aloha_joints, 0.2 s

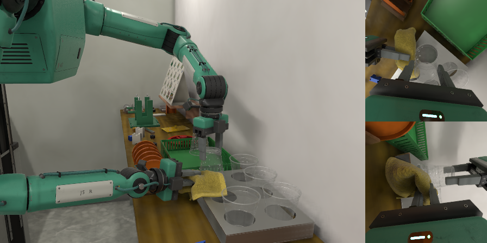R joints -17 4 -27 98 -13 -1 98, 477 -2 79, 87 46 -17, 15 9 99, 15. L joints 78 20 -110 95 75 -68 25, 529 36 139, 1 0 -100, 82 57 1, 60. Torso joints 818. Base. Camera 347 -817 452, 11 97 -23, 99 -11 0
[1.368, 0.346, -1.917, 1.657, 1.313, -1.179, 0.435, 0.54, -0.293, 0.065, -0.475, 1.714, -0.230, -0.023, 1.716, 0.14, 0.818, 0.000, 0.000, 0.000]

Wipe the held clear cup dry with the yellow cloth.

[1.364, 0.346, -1.915, 1.654, 1.321, -1.177, 0.433, 0.51, -0.300, 0.038, -0.479, 1.717, -0.238, -0.034, 1.703, 0.08, 0.818, 0.000, 0.000, 0.000]
